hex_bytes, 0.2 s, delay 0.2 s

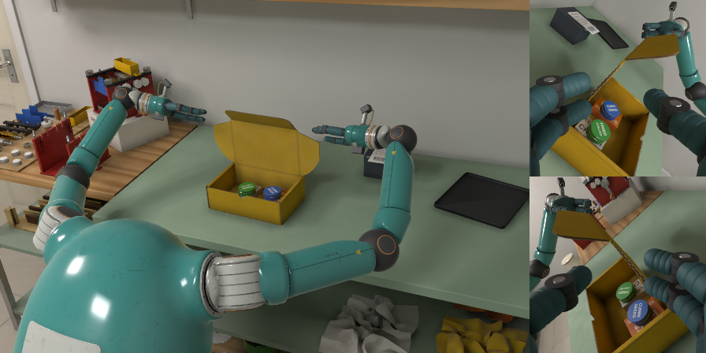R 111 708 1461, -75 17 63, 61 55 57, 39, tips 0 -28 145, 12 28 146, -12 28 147. L -245 707 1640, 96 17 -23, -10 -56 -82, 39, tips 0 28 146, 12 -28 146, -12 -28 147. Base. Camera 942, -3 49 87, 100 7 0

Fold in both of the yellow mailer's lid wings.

7F88397C37D079C64AAFF8008008008008008008008008007EE7BF7CD83776E99DAFD800800800800800800800800800800800800
